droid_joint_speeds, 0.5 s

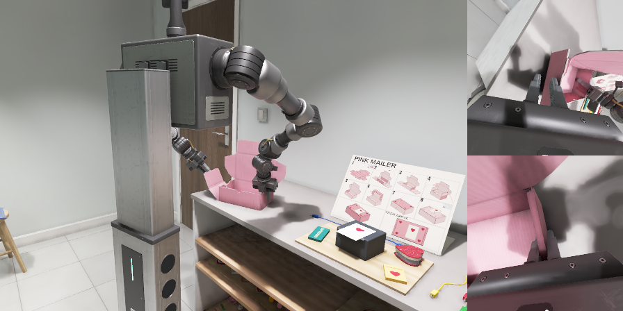R joints 64 16 -117 85 -40 -41 -35, 506 -124 32, 38 3 -92, 9 -100 0, 9. L joints 61 50 -117 103 0 -14 -49, 471 215 105, 40 -55 -73, 7 -78 62, 19. Torso joints 923. Base. Camera -690 -747 542, 80 55 -22, 57 -82 2

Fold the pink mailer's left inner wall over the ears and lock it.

[0.00, 0.00, 0.00, 0.01, 0.00, 0.00, 0.00, 0.93, -0.07, -0.26, 0.08, 0.00, 0.12, -0.19, 0.09, 0.41, -0.001, 0.000, 0.000, 0.000]
